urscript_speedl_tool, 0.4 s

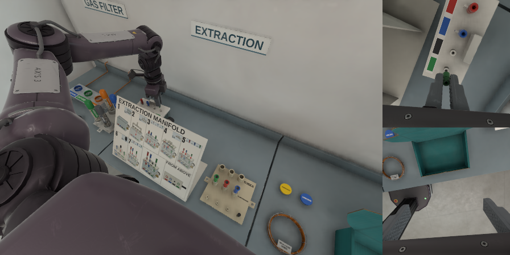R 567 249 -120, 0 100 0, 81 0 -59, 110. L -150 540 567, 0 100 0, 20 0 98, 10. Base. Head 36 52. Camera 727, 0 79 61, 100 0 0

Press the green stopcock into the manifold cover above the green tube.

speedl(in_tool([0.003, 0.000, 0.001, 0.00, 0.00, 0.00]), a=5) # right
rq_move(0) # right
speedl(in_tool([0.000, 0.002, 0.001, 0.00, 0.00, 0.00]), a=5) # left
rq_move(255) # left
set_base([0.000, 0.000, 0.000])
set_head([0.00, 0.00])
